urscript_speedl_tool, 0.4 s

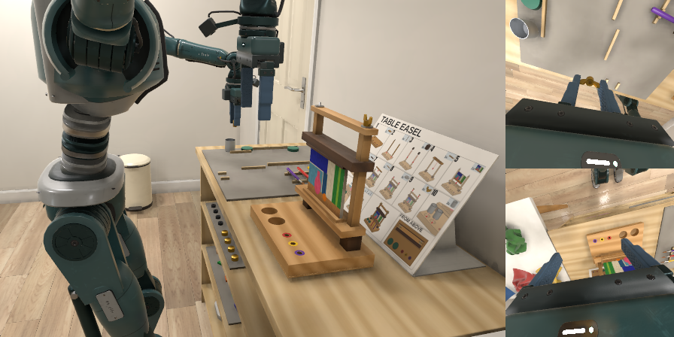R 8 130 713, 0 100 0, -26 0 96, 110. L -53 307 1389, 0 100 0, 36 0 -93, 35. Base. Camera 483, 1 33 94, 100 -4 0

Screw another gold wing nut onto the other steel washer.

speedl(in_tool([0.000, 0.000, 0.000, 0.00, 0.00, 0.00]), a=5) # right
rq_move(0) # right
speedl(in_tool([0.037, 0.215, -0.101, 0.01, 0.01, -0.12]), a=5) # left
rq_move(255) # left
set_base([0.000, 0.000, 0.000])
